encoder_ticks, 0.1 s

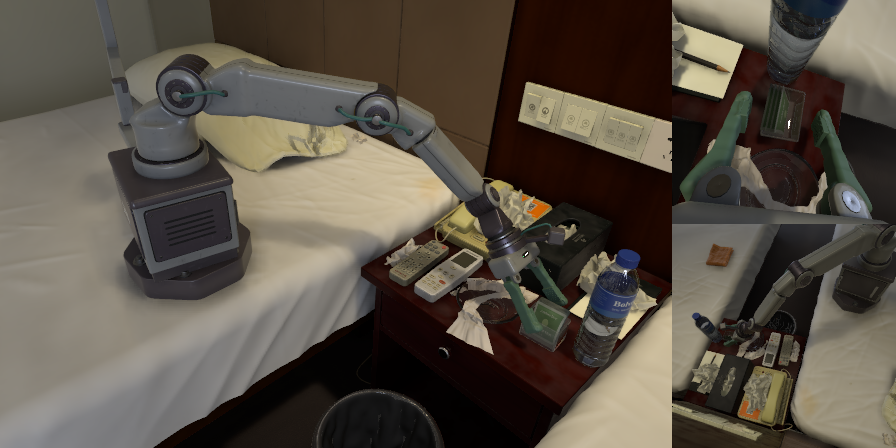R joints 34 91 45 -76 28 -74, 482 -440 561, 18 -67 -72, -96 -26 1, 76. Camera -144 -828 1181, 41 72 -56, 87 -49 0
2430,3086,2564,1183,2370,1209,76

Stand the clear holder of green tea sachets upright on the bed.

2436,3162,2447,1249,2377,1127,76
